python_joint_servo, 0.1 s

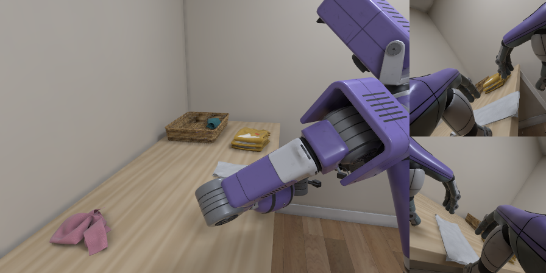R joints 102 47 -125 136 -37 -78 109, 448 -59 877, 63 22 -74, 70 25 67, 58, tips 15 10 125, 21 83 125, 4 83 125, -13 84 122. L joints 69 52 -87 136 143 64 -92, 448 52 878, 63 -23 -74, -70 26 -67, 58, tips 15 -10 124, 21 -83 125, 4 -83 125, -13 -84 122. Torso joints 395. Base. Camera -281 687 1333, 86 -41 -30, -44 -90 -3
right.servo_j([1.784, 0.821, -2.174, 2.373, -0.641, -1.368, 1.907])
right.gripper.move(0.058)
right.move_thumb(0.015, 0.010, 0.125)
right.move_index(0.021, 0.083, 0.125)
right.move_middle(0.004, 0.083, 0.125)
right.move_ring(-0.013, 0.084, 0.122)
left.servo_j([1.206, 0.908, -1.524, 2.369, 2.489, 1.118, -1.597])
left.gripper.move(0.058)
left.move_thumb(0.015, -0.010, 0.124)
left.move_index(0.021, -0.083, 0.125)
left.move_middle(0.004, -0.083, 0.125)
left.move_ring(-0.013, -0.084, 0.122)
torso.move(0.395)
base.move(0.000, 0.000, 0.000)

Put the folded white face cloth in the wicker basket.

right.servo_j([1.784, 0.820, -2.174, 2.374, -0.641, -1.370, 1.907])
right.move_index(0.021, 0.084, 0.125)
right.move_middle(0.004, 0.084, 0.125)
left.servo_j([1.205, 0.909, -1.524, 2.370, 2.489, 1.118, -1.597])
left.move_middle(0.004, -0.084, 0.125)
base.move(0.002, -0.020, 0.032)
